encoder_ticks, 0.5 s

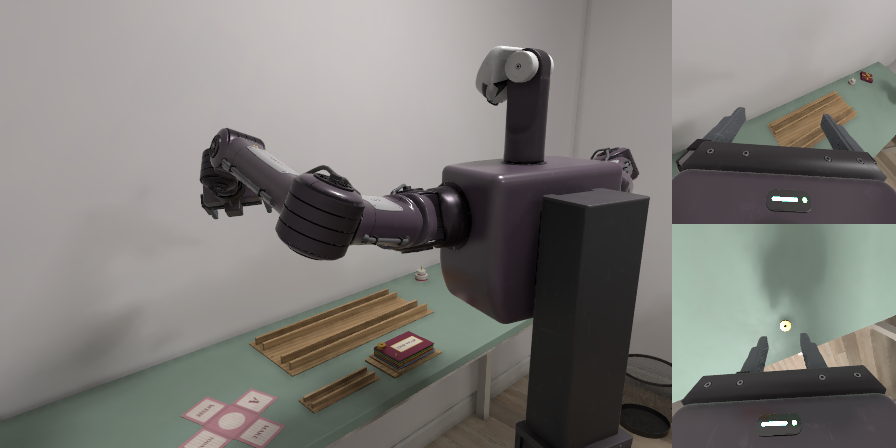R joints 101 60 -124 65 -70 15 -80, 511 -510 90, 0 0 -100, -6 -100 0, 46. L joints 71 132 -55 120 -38 37 -83, 400 470 420, 78 -29 -56, -30 -95 8, 110. Torso joints 792. Base. Camera -638 647 648, 90 -35 -25, -37 -93 -3
3201,2730,637,2790,1254,2220,1133,46,2853,3548,1418,3413,1611,2463,1109,110,792,0,0,2048

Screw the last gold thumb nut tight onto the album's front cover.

3157,2723,640,2778,1294,2220,1139,46,2853,3547,1419,3413,1610,2463,1109,110,792,0,0,2048
